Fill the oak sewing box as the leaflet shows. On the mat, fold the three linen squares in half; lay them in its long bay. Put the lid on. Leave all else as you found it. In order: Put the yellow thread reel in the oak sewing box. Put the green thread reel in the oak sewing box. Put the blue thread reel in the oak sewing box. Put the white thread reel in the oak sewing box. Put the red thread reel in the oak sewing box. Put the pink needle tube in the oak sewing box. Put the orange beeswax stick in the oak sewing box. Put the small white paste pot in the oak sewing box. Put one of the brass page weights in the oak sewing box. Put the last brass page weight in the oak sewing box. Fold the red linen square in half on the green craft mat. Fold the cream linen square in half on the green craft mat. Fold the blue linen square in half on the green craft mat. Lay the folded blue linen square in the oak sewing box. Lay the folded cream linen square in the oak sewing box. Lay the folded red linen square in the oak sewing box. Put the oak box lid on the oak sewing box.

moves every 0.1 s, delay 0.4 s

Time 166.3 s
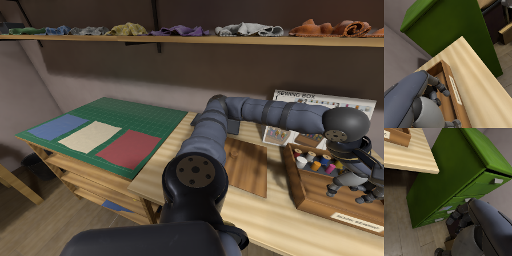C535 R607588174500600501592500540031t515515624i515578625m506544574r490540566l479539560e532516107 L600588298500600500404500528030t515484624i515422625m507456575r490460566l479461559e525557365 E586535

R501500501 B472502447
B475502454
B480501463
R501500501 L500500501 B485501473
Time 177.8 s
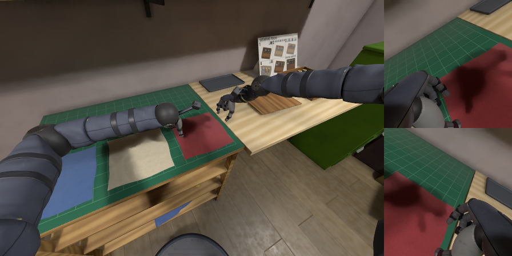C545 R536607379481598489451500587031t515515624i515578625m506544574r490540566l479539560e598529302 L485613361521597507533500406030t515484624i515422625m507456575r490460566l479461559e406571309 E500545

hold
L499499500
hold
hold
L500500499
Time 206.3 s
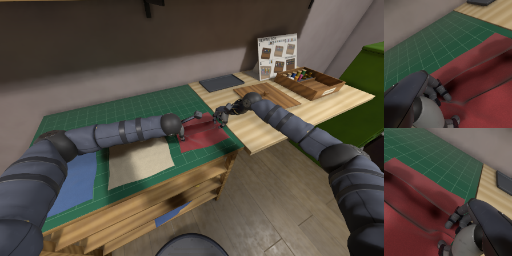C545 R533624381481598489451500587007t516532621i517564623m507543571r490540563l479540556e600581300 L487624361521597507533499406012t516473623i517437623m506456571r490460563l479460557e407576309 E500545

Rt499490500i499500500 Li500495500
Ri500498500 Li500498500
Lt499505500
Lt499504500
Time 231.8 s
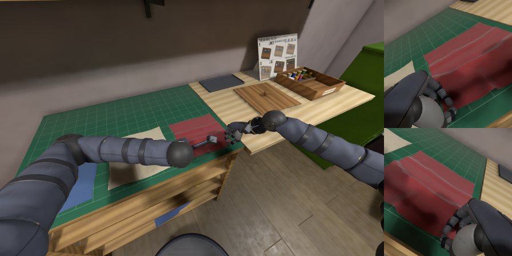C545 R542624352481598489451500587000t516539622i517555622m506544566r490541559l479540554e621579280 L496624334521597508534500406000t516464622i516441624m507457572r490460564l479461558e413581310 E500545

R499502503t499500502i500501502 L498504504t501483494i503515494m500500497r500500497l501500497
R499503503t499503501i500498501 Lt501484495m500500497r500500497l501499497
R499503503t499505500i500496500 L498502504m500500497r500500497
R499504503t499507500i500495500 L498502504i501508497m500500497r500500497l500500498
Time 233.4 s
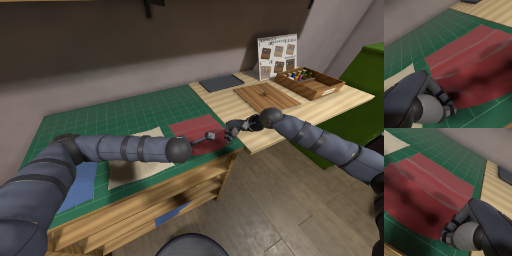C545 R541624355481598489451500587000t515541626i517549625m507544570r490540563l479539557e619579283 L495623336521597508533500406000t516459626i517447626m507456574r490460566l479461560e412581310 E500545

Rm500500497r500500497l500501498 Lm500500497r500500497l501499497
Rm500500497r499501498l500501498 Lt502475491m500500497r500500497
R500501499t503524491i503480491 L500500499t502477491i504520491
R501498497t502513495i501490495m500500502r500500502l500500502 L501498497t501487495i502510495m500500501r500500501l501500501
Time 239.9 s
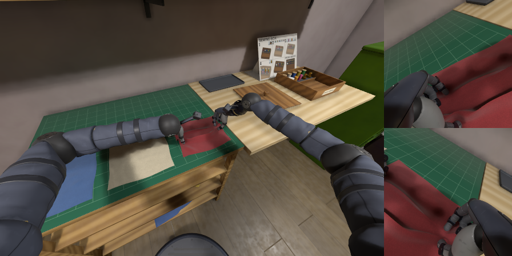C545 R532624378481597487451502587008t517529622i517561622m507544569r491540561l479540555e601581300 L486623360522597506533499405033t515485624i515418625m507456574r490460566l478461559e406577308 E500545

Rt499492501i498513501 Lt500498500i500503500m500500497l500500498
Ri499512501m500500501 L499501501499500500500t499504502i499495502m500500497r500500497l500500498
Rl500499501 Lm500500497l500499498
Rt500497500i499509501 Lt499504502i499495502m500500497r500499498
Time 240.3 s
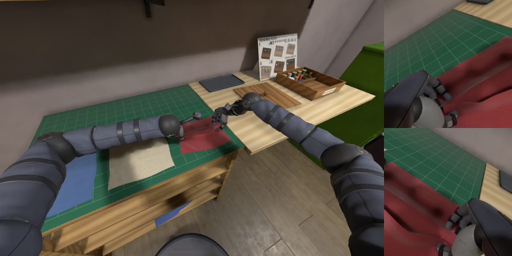C545 R532624378481597487451502587017t515523624i516567624m507543573r491540564l479540558e601581300 L486624359522597506533498405004t516466621i517436623m507456571r490460563l479461556e406577308 E500545

L500502501t499504502m500500499r499498500l500499500
Rt500499500i499508501 Li499495502m500500502r499499501l500500502
Rt501504500i500502501 Lm500500504r500500503
Rt501510499i501495500m500500498r499500499l501501498 Ll500501503
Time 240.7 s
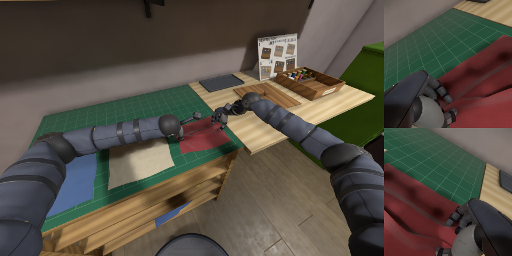C545 R531624378481597487451502587027t515517625i515574625m506543574r491540566l479539560e601581300 L486624359522597505532497405002t516464622i517440623m507456567r490460559l479460553e406577308 E500545

Rt501513498i501491498m500500497r500500497 Li499496501m500500503r500500503
Rt500509499i500492499m500500497l501500497 Lm500500503l500500502
Rt500503500i500495500m500500497r500500497l500500497 Lt499503501r500500502
Rt500499500i500498500m500500497r500500497 Lt499503501l501500502
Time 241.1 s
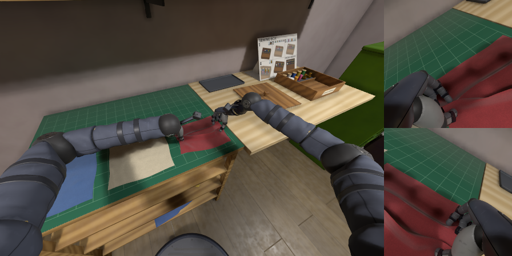C545 R531624378481597487451502587028t515516625i515575625m506543574r491540566l478539560e601581300 L486624359522597505532497405003t516465623i516438624m507456567r490459560l479460554e406577308 E500545

Rm500500497r500501498l500500498 Li499496501m499500501r500500501
Rt500499500l500501499 Lr500500501
Rm500501500r500501500 Lt499504501i499496501m500500501
Rt500498501i500500501m500500503r499500502l500500502 Lt499505501i499495501m500500501r500500501
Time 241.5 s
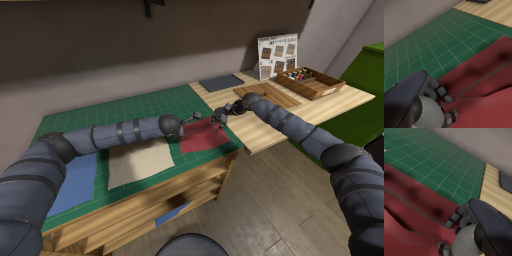C545 R531624379481597487451501587014t515527624i516569625m507543571r490540563l479539557e601581300 L486624359522597505532497405004t516466623i516438624m507456571r490459563l478460557e406577308 E500545

R501504499499499499500t500499501i500501501m500500506r499499505l500499504 Lt499507501m500500502r500500501l500500501
Rt500504500i500496500m500500503r500500503l500499503 L499503500499500500500t499508501r500500501
R500505500498500499500t500509498i500492498m500500498r500501499l501500499 Lt499508501i499495501
R500505500t501510498i501490498r500500497 L499504501t500507501i499494502
Rt501511497i502487497m500500497r500500497 Li499495502
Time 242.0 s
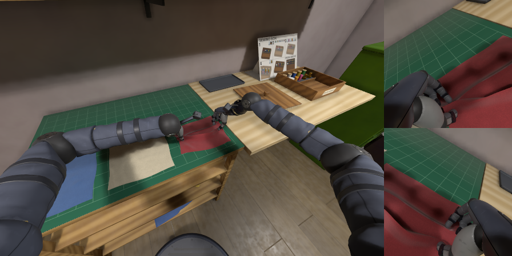C545 R531624379481597487451501587016t515525624i516570625m507543570r490541562l479540556e601581300 L486624359522597505532497405005t516466623i516438624m506456573r490459565l479460558e406577308 E500545

Rt501510497i502487497m500500497r500500497l500500498 L500504500499500500500i499494502
R501504499499500499500t501511497i502486496m500500497l500500498 L500504500t499500500i499496501
R501503500499500499500m500500497r500501497l500501498 Lt500492499i500502500m500500499r500500499l500500499
R500502501498499499500t500508498i500491497m500500497r500501497l501501498 L499504501498500500500t501486497i501509498m500500497r500500497l500500497
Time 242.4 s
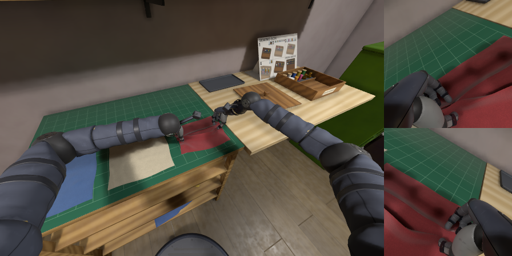C545 R531624379481597487450502587006t516534623i516565624m507543570r490541562l479540556e600581300 L486624359522597504532497405009t515471624i516438624m506456574r490459566l479460559e406577308 E500545

Rt500507498l500501498 Lt502480494i502515495
R500502500499500499500t500506498i500493498m500501498r500501498l500501498 Lt501484495i502515495m500500497r500500497
Rt500504499i501496499 Lt500492498i501509497m500500497r500500497l501499498
Rt499502500i500498500m500501499l500501498 Lt500495499i501506498m500500497l501499498
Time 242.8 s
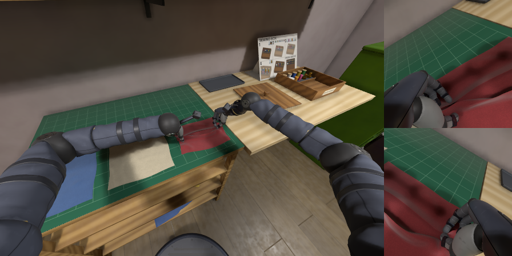C545 R531624378482597485450504586000t517541621i517556622m507543565r490541558l479540554e600580301 L486623359522597504532496405005t515467623i516439625m506456573r490459564l479460558e406577308 E500545

Rt499501500r499501499 Lt500494498i501507498m500500497r500500497l501499498
Rt500508498i501492498r499501500l501500500 Lt501489496i502512495m500500497l500500498
Rt501512496i502488496 Lt501488496m500500497r500499497l500500498
Rt501513495 Li502513495m500500497l500500498
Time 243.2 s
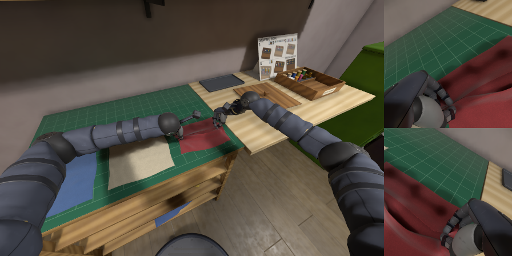C545 R531624378483597485450505586000t517541622i517556623m507544564r490542557l478542551e599580301 L486624359523597503532495405000t516460622i516445623m506456569r490459561l479460555e406577308 E500545

Ri502487495r500500499l499500500 Lm500500497l500499498
Rt500513495 Lm500499498r499499498
Lt501488496
Rl501500500 Lm500499499r500499499
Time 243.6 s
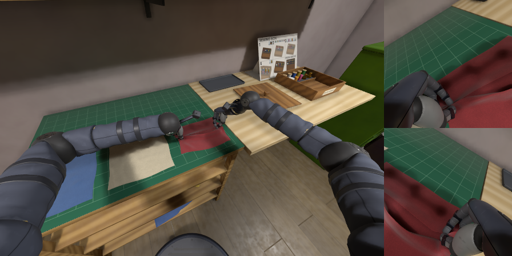C545 R531624378483597485450505586000t517542622i517555623m507545563r490543557l479542551e600580301 L486624359523597503532495405000t516460622i516445623m506456566r490459558l479459553e406577308 E500545

Lt501487495i503514494
Rt501513495i503486495
hold
Rt500514494i502486494
Ri501486494
Rt500515494
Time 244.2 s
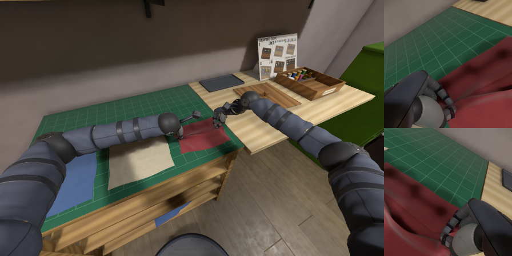C545 R531624378483597485450505586000t517542622i516555624m507545563r490543556l478542551e600580301 L486624359523597503532495405000t517459622i517444624m507455563r490458556l478459551e406577308 E500545

hold
R502504500
R502502500 L500501500
R502500500 L500498500
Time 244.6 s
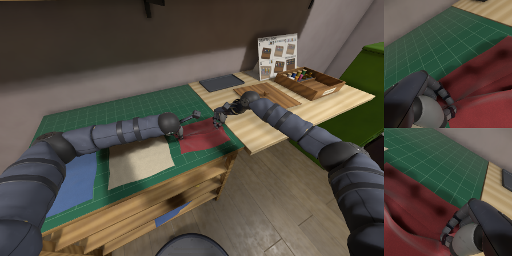C545 R531624378483597485450505586000t516542623i517554624m507545563r490543556l478542551e600580301 L486624359523597503532495405000t517459622i518444624m507455563r490458556l478459551e406577308 E500545

R502497500 L501496501
R501495500 L501494501t499492497i500510496
R500493500i503485494 L500493500t499498500i499504499r499499499
R499493500 L500493499
R499493500 L500494500
R500493500t499498502i497500501m499499511r500497510l501497509 L500494500t500496499i501505499
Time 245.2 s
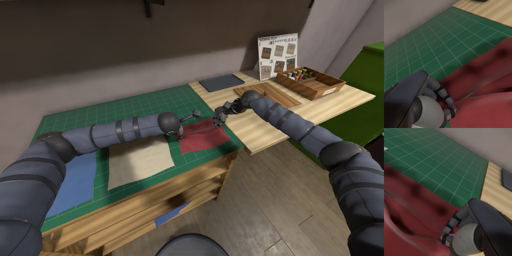C545 R532623378483597484450505586000t516544622i517552623m507545563r490543556l478542551e600580301 L486623359522597502532495405000t517459622i518444624m507455563r490458556l478459551e406577307 E500545

R501493500 L500493500
R500494500i497499501 L500493500
R500494500i500497500l500500502 L500493500i501506498
R499494500t501509497i502490496m500500499r500501499l500501499 L500494500
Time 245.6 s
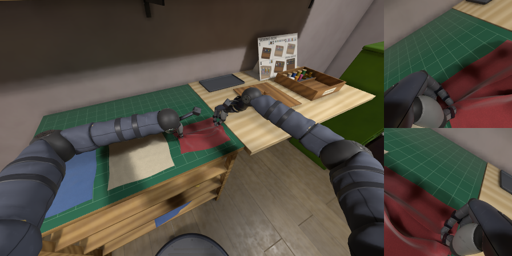C545 R531620378483597484450505586000t516544622i520553624m507545563r490543556l478542551e600579301 L486620359522597502532495405000t516460623i516444624m507455562r490457556l478458551e406575308 E500545

R500496500t502517493i503482492m500500497r500500497l501500497 L500496500
Rt501515495i502486494l501501497 Li500506498
Rt501505499i499496499m501500497r500500497
Rt500502499i497498499m501500497r500500497l501500497 L500500500
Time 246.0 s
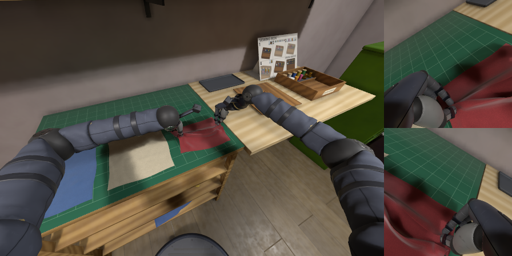C545 R532618378483597484450505586000t515541624i516553626m506544574r490540566l479539560e600578301 L486617359522597502532495405000t516460623i517445624m507455562r490457556l478458551e406574308 E500545

Ri501497499m500500497l500500498 Lt500495498
R500502500m500500497r500501498l500501498 L500502500
R500505500i501497499 L500505500
R500507500t501503499m500501500 L500507500
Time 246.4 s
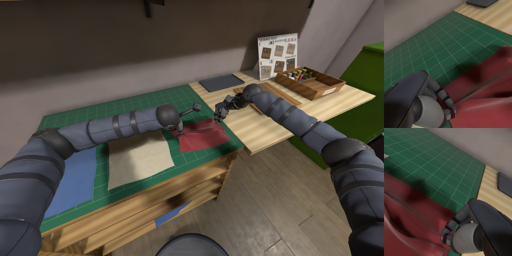C545 R532617378483597484450505586000t514542624i517553626m506544570r490540562l479540557e600577301 L486616359522597502532495405000t516460623i516445624m507455562r490457556l478458551e406574308 E500545

R500507500m500500501r500501500 L500507500
R500506499l500500501 L500507499
R500506499r500500501 L500506499
R500505500t501499500i500501500m500500501 L500504500t500498499i501502499m500500502r500501501l500500501
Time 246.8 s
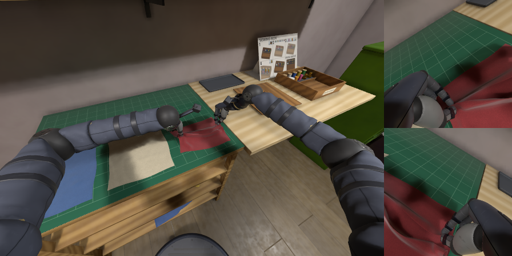C545 R532618378483597484450505586000t514542624i517553626m507544567r490541560l479541554e600578301 L486618359522597502532495405000t516461623i516445624m507455562r490457556l478458551e406574308 E500545

Rt501489501i499510501m500500503r500499503l501499502 Lt499507501i499493501m500502504r500500503
Rt500481501i498519501m500500505r500499505l501498503 L500501500t499516501i499485501m500501505r500501506l501502505
Rt500481500i498518500m500500505l500499504 Lt499517501i498483501m500501509r500502506l501502504
Ri499511499m500500502r500500502l500500502 Li499489500r500501504l500501503
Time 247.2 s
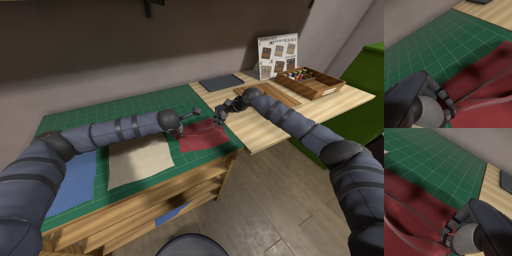C545 R532621378483597484450505586000t514542624i517553626m506544568r490541560l478541555e600579301 L486620359522597502532495405000t516461623i516445624m507455563r490457556l478458551e406576308 E500545

Rm500500502r500500501l500500502 Lr500500502l500500502
Rt500499500m500500501r500500501 Lm500500502r500500502
Ri500499500 Lr500500502l500500502
Ri500499500 Lr500500502
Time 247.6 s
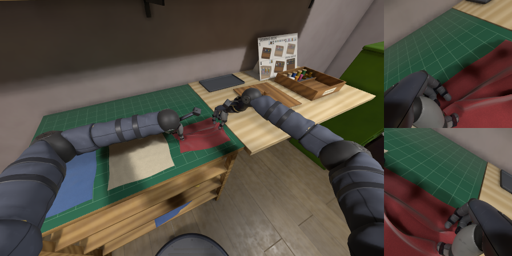C545 R532621378483597484450505586019t515524624i515571626m506544573r490540565l479539559e600579301 L486621359522597502532495405017t515475624i515430625m507457571r490459562l479460556e406576308 E500545

Lr500500502l500500502
Ll501500501
Lr500501501
Ll501501501
R500496499 L500496499
R501490498 L500490499
R501486498 L500487498
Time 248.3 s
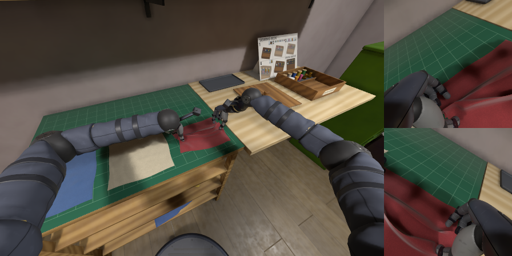C545 R532621378483597484450505586022t515521624i515572625m506544574r490540566l479539560e600579301 L486621359522597502532495405021t515478624i515428625m507457574r490459566l479460559e406576308 E500545

R501486498 L501487498
R500486498 L501487498
R501487498 L501487498
R503490492 L501490493
R506496484 L503496487501500500500
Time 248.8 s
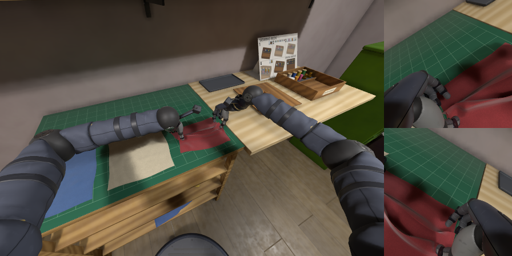C545 R532618378483597484450505586022t515521624i515572625m506544574r490540566l479539560e600578301 L486618359522597502532495405021t515478624i515428625m507457574r490460566l479461560e406575308 E500545

R509500479501500500500 L503500483e500499500
R509500478501500501500 L503501482e500499500
R509500479 L503500482501500500500
R508501479500500501500 L503500482
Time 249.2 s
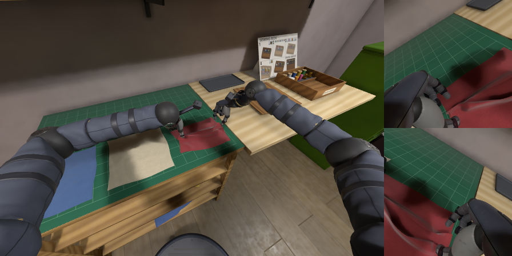C545 R533612376483597484450505586022t515521624i515572625m507544574r490540566l479539560e602576300 L487612357523597502532495405021t515478624i515428625m507457574r490460566l479461560e406573308 E500545

R506500485 L502500487
R503500493500500500500
hold
hold
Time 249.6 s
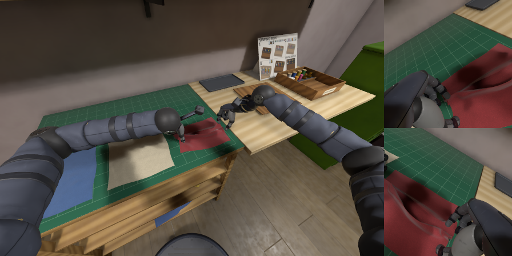C545 R536612367482597486450504587022t515521624i515572625m506544574r490540566l479539560e610576294 L488612350523597504532497405021t515478624i515428625m507457574r490460566l479461560e406573308 E500545

hold
hold
hold
R500499500
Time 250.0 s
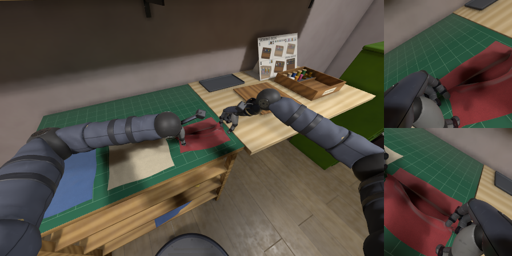C545 R538612363482597486450503587022t515521624i515572625m506544574r490540566l479539560e613577291 L488612346523597504532497405021t515478624i515428625m507457574r490460566l479461560e406574308 E500545

hold
hold
R501506499 L501506500500501501500
R501512499 L501512501500503501500t500497500i500503500r500500499l500500499
R501516498t500505499i500495499m500500499r500500499l500500499 L502515502500504502500t500501500i500499500r501500500l500499500
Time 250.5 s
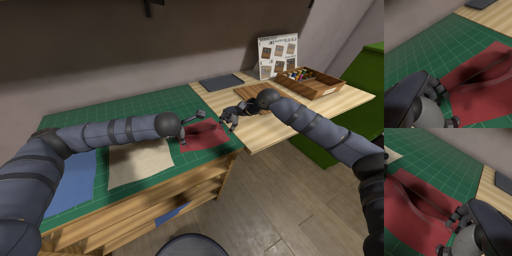C545 R538612363482597486450503587022t515521624i515572625m507544574r490540566l479539560e613576291 L488612346523597504532497405021t515478624i515428625m507457574r490460566l479461560e406574308 E500545

R501515498t500501500i499500500m499500500r499500500e502502497 L501514503500504502500t500496500i500504500m500500499r500500499l500499499
R501514498t500504500i500496500m500500499r500500499 L501514502499504501500t500501500i500499500m499500501r500500501l500500501
R501513499t500499501i500502501m500500501r500500501 L501514502499504501500
R500511499i500501500 L501510501i500499500
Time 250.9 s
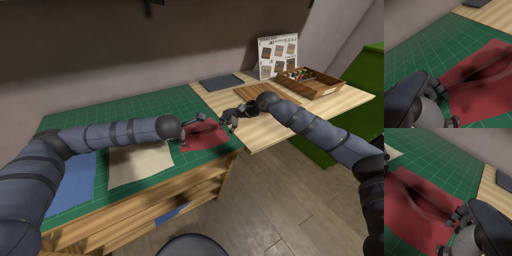C545 R538615363482597486450503587022t515521624i515572625m507544574r490540566l479539560e613577290 L489616347521598503530497405019t515477624i515429625m507457574r490460566l479461559e406575308 E500545

R500506499t500498500l500500501 L500505500
R500504499 L500503500r500500499
R500503500 L500504500
R500503500 L500504500
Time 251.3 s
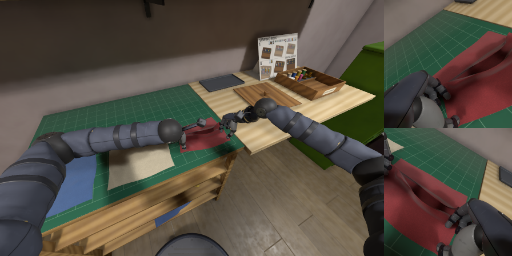C545 R538622362482597486450503587018t515524624i515570626m506543574r490540566l478539559e613579289 L489622348519598501524496403020t515477624i515428625m506457574r490460567l478461560e406577307 E500545

R500503500 L500504499
R500503500
hold
L500504500
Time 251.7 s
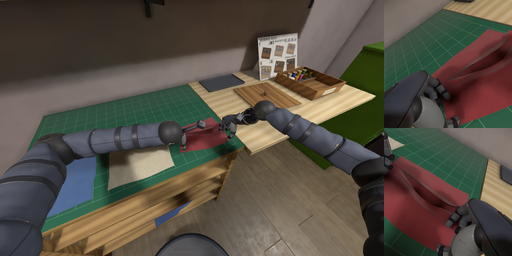C545 R538623362482597486450503587020t515522624i515571625m506543575r490540567l478539560e613580289 L489623348519598502524497403020t515478624i515429625m506457575r490460566l478461560e406578307 E500545

hold
Rt500501500 Lt500498501i500501501
Rt500505499i500496499m500500499r500500499l501500499 Lt500496500i500503500m500500499l500500499
Rt501510499i501492499m500500497r500500497l501500497 Lt500498500i500502500
Rt501515497i501486497 Lt500497499i500504499
Rt501512497i502486497m500500497r500500497l501500497 Lt501493499i501508499m500500498r500500498l501500498
R500502499499500499500t501514495i502484495m500500497r500500497l501500497 Lt500499500i500501500m500500501r500500501l501500500
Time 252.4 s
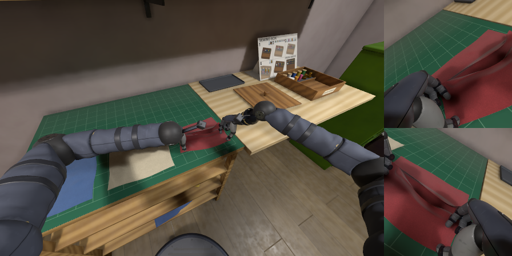C545 R538624362482597487450503587020t515522624i515571625m506543575r490540567l478539560e613580289 L489623348519598502524498403020t515478624i515429625m506457575r490460566l478461560e406578307 E500545

Rt500510497i501490497m500500497r500500497 L501504498498500500500t500495499i500506499m500500499r500500499l501500499
R500500501499500500500m500500497r500500497l500500498 Lt499500501i499499500m500499502r500500501l500500501e500497501
Rm500500497r500500497l500500498 L501504498498501500500t500499500i500504499m500499500
Rt501507499i501494499m500500497l500501498 L500504498498501500500t500494499i501510498m500500498r500499498l500499499
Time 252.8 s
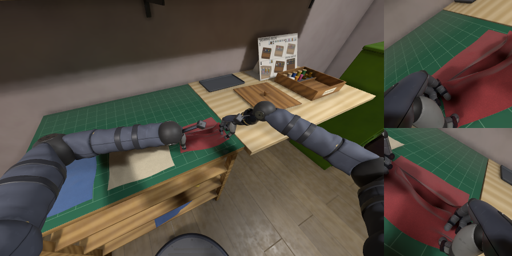C545 R538624362482597486450503587001t516536622i516559623m506543572r490540564l479539557e613580289 L489623348519598503524498403014t515473624i515431625m506457573r490460565l478461559e406578307 E500545

R500500500499500499500i501493498m500500497r500501497l500501498 Lt500497500i500501500m500500501r500500501l500500501
Rm500500497 L500504499498500500500t500498500i500503500m500500501r500500501l501500500
Rt500506498i501494498l500501499 Lt500502501i500497501l500500501
Rt500503499i501496499m500501498r500501499l500501499 Lt500499500i500503500
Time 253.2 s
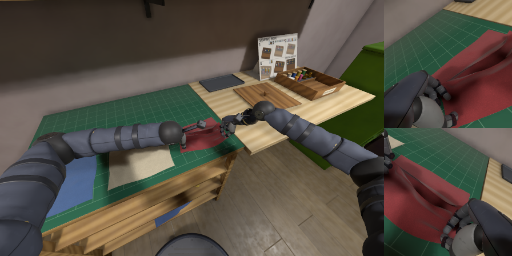C545 R538624362482597485450504587000t516540621i517555622m507544567r490540559l479539554e613580289 L489623348519598502524497403012t515470624i515430625m506456574r490460566l479461559e406577307 E500545

Rt500504499i501495499 Lt501492498i501509498m500500497r500500497l500500498
Rt501511496i502489496r499502499l500501500 L501504499t501485495i502516496
Rt501512496i502488496l500501500 Lt502484495i503518495m500500497r500500497l501500497
Rt501513495i502488495 Lt501489496i502513496m500500497r500500497l501499497
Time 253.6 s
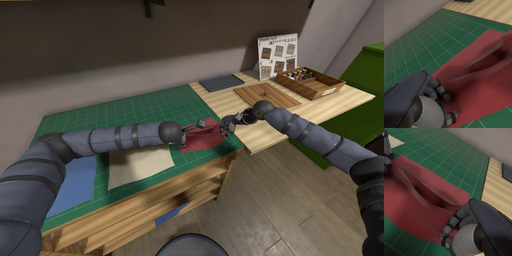C545 R538624362483597484450505587000t516541622i517555623m507544564r490540557l479540552e613580290 L489623348520598501524496403008t515468624i515433625m506457574r490460566l479461559e406577308 E500545

Lt501493497i501508497m500500497r500500497
Rt500514495i501487495 Lt501493497i501508497m500500497r500500497l500500498
Lt501492497i501509497m500500497r500500497l500500498
Rt501514495 Lm500500497l500500498
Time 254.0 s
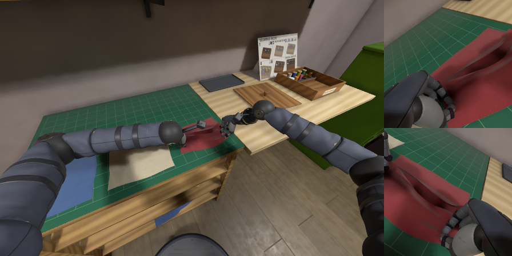C545 R538624362483597484450505587000t517540622i518554623m507545563r490542556l478542551e613580289 L489624348520598500524495403000t516456620i517445622m506457570r490460563l479461557e406577307 E500545

Rt501515494i502486494 Lm500500497r500499497l500499498
Lt501491497i502510496l500499498
Lm500499498
Ri503486494 Lr499499499l500499499
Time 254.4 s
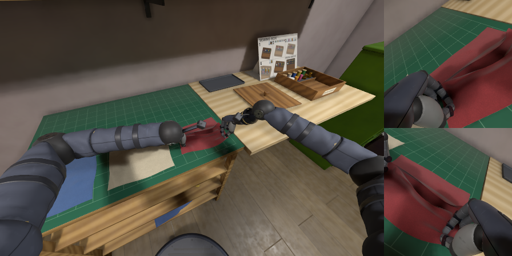C545 R538624362483597484450505587000t516541623i517554624m507545563r490542556l478542551e613580290 L490624348520598500524495403000t516455620i517445622m506456567r490460560l479460554e406578307 E500545

Rr500501499 L500501500i501511496
Lt501491496m500499499r499498499
hold
Lt501490496
Ri501486494 Li502511496
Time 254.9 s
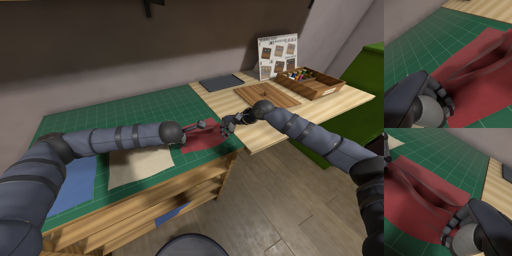C545 R538624362483597484450505587000t516541623i517554624m507545563r490542556l478542551e613580290 L489624348520598500524495403000t516455621i517445623m506455563r490459557l478459551e406577307 E500545

hold
R500498500 L500498500
R500495500 L500495499i502512496
R500493500 L500493500t501489496i502512495
R500492499 L500492500
R500492499 L500492499t499505503i499497502m500502512r500502510l501503509
R500492499 L501492499t499503503i499498502
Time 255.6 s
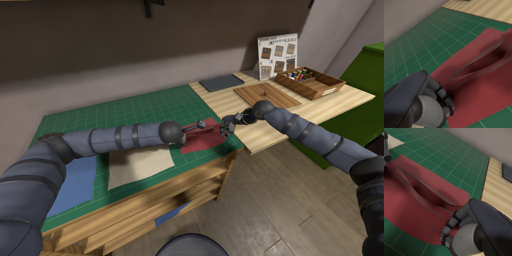C545 R538624362483597484450506587000t516541623i518554624m507545563r490543556l478542551e613580290 L489624348520598500524495403000t516455621i517445623m506455562r490457556l478458551e406577307 E500545

R500492500 L500493500t499502502i499500502
R500492500 L500493500t500499501i500503501l500500502
R500493500t502515494 L500493500i501505500
Ri501489495 L500495500t501497499i501505499
